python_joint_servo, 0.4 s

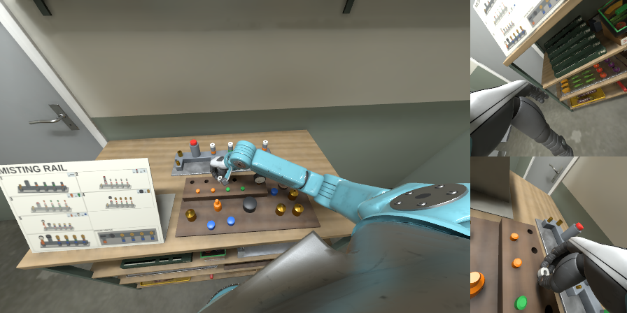R joints 29 35 -38 108 28 -70 26, 489 -183 909, 0 0 -100, 96 29 0, 14, tips 15 33 125, 24 61 125, 6 62 125. L joints -58 34 11 111 23 -15 13, 150 400 754, 0 0 -100, -100 0 0, 96, tips 15 12 123, 21 -106 124, 4 -106 125. Torso joints 381. Base. Head -30 46. Camera 115 -40 1440, 61 -35 -71, -50 -87 0
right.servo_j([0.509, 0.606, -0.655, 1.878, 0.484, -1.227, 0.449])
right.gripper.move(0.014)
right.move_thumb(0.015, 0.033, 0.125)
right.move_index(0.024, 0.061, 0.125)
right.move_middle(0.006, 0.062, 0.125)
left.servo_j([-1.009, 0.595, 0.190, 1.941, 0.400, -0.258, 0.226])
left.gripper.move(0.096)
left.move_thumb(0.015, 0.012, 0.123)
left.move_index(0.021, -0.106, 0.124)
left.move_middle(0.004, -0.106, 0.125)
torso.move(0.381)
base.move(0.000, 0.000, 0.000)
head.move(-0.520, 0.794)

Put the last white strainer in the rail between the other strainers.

right.servo_j([0.614, 0.688, -0.596, 1.930, 0.641, -1.329, 0.420])
right.gripper.move(0.000)
right.move_thumb(0.017, 0.048, 0.119)
right.move_index(0.022, 0.052, 0.122)
right.move_middle(0.006, 0.055, 0.122)
left.servo_j([-1.013, 0.594, 0.193, 1.947, 0.399, -0.260, 0.226])
torso.move(0.380)
